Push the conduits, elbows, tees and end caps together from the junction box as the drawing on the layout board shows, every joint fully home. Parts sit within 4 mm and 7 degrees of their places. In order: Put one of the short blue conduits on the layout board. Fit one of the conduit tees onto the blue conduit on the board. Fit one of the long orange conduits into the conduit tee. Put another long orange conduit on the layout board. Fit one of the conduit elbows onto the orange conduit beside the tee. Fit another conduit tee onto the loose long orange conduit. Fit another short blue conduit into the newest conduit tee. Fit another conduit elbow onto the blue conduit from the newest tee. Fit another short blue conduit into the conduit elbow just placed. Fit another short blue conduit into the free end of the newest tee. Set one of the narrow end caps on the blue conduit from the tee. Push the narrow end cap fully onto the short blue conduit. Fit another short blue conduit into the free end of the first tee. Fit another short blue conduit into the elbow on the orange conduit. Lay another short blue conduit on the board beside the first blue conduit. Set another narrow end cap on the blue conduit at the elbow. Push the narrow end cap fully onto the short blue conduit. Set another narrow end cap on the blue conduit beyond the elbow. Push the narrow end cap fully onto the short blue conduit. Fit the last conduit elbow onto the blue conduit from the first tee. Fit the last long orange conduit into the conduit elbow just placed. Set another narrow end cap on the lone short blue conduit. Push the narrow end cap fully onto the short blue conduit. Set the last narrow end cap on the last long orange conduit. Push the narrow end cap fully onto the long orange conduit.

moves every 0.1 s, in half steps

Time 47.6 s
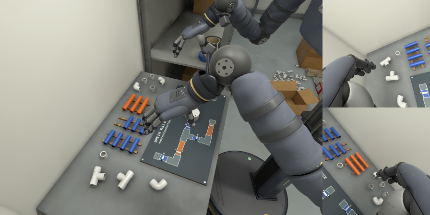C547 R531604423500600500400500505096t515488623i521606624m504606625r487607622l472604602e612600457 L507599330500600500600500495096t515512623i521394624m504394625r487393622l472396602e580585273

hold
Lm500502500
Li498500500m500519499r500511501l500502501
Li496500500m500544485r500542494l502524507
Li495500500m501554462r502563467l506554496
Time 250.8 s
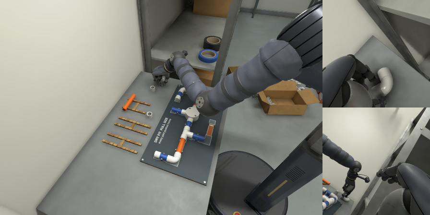C547 R619637437414550511450413507096t515488623i521606624m504606625r487607622l472604602e739598414 L501671460500600500582500443010t515471624i516436625m507456567r490459559l479460554e543620368

L500478500m500500497r500499497l500499498
L500458496500502500500
L503436492500504500500m500500497l500499498
L512426475500510500500
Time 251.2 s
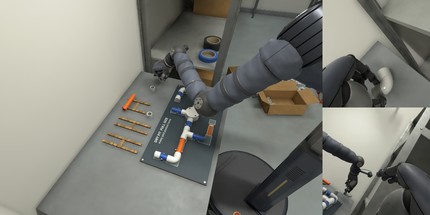C547 R619637437414550511450413507096t515488623i521606624m504606625r487607622l472604602e739598414 L501660459500600500581500441010t515471624i516436625m507456564r490459557l478459552e541620366

L525424448500520500500m500499499r499499499l500499499
L539440422500530500500
L546462409500536500500e477492386
L548484401500538498500
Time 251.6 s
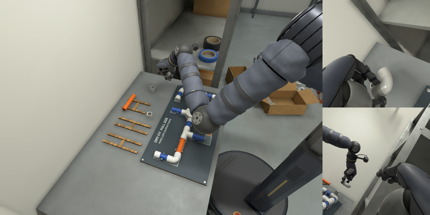C547 R619637437414550511450413507096t515488623i521606624m504606625r487607622l472604602e739598414 L510649442499600501566501425010t515471624i516436625m507455563r490458556l478458551e537619348

L549496399500540498500
L549502399500540498500
L551502399500540498500
L551502399500540498500
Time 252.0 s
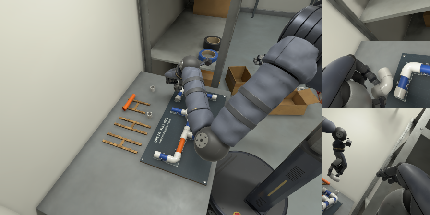C547 R619637437414550511450413507096t515488623i521606624m504606625r487607622l472604602e739598414 L520649421500600501541501409010t515471624i516436625m507455563r490458556l478458551e535611321

L551502399498538500500
L548500401498538500500
L548500401500540498500
L544500413500534498500e466364432
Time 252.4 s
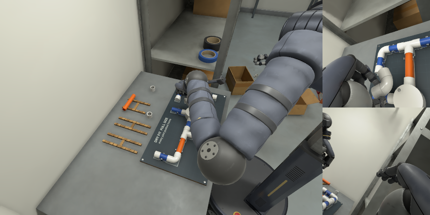C547 R619637436414550511450413507096t515488623i521606624m504606625r487607622l472604602e739598414 L531649399500600501514501401010t515471624i516436625m507455563r490458556l478458551e532590298

L534502434500526498500e464380466
L525502448498522498500e469402484
L523500451498520498500t503483495r500499500e481420489
L527500454500518498500e497440484
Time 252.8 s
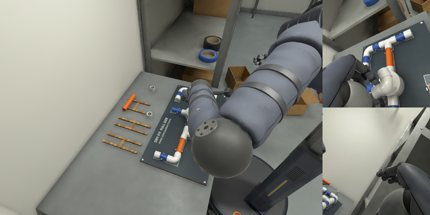C547 R619637437414550511450413507096t515488623i521606624m504606625r487607622l472604602e739598414 L537649388501600501498501400010t515471624i516436625m507455563r490457556l478458551e526568292

L529502450500520498500e514458475
L526504446498520500500e543490459
L524504443498520500500e580524439
L528512436500524500500e612546433
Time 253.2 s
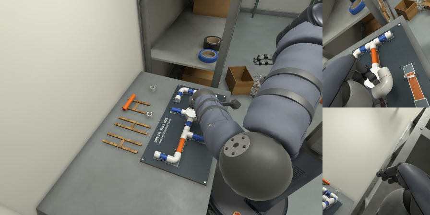C547 R619637437414550511450413507096t515488623i521606624m504606625r487607622l472604602e739598414 L542650377501600500483501401010t516471624i516436625m507455563r490457556l478458551e535565284

L539528422500530500500e634554436
L539548424500530500500e629560458
L532570442500524500500e603566483
L518572467500516500500e564558502
